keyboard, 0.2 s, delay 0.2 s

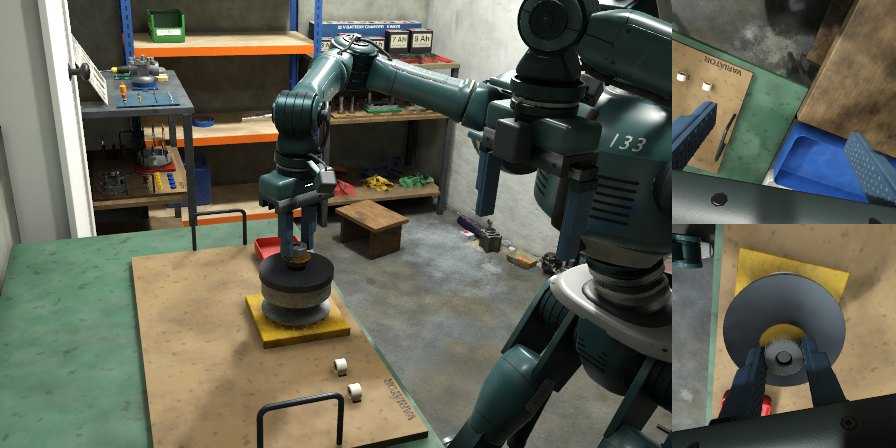R -45 448 920, 0 100 0, -72 0 -69, 31. L 206 274 627, -1 100 -1, 48 0 -88, 110. Base. Camera 599, 1 41 91, 100 -4 0

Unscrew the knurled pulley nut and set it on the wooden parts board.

R> r1 q24 x31
